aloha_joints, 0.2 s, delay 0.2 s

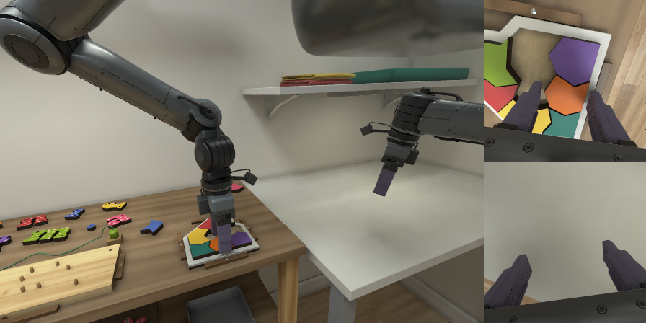R joints -39 2 -10 139 61 -90 92, 214 -246 99, 17 12 -98, 57 -82 0, 94. L joints 70 46 -124 122 -53 -35 -112, 246 219 32, 0 0 -100, -100 1 0, 60. Torso joints 500. Base. Camera -221 325 365, 90 -32 -29, -35 -94 -4
[1.230, 0.805, -2.162, 2.130, -0.925, -0.617, -1.961, 0.64, -0.678, 0.029, -0.176, 2.432, 1.069, -1.579, 1.610, 1.00, 0.500, 0.000, 0.000, 0.000]

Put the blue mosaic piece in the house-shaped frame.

[1.315, 0.919, -2.114, 2.164, -0.995, -0.526, -1.846, 0.54, -0.678, 0.029, -0.177, 2.432, 1.069, -1.579, 1.611, 1.00, 0.500, 0.000, 0.000, 0.000]
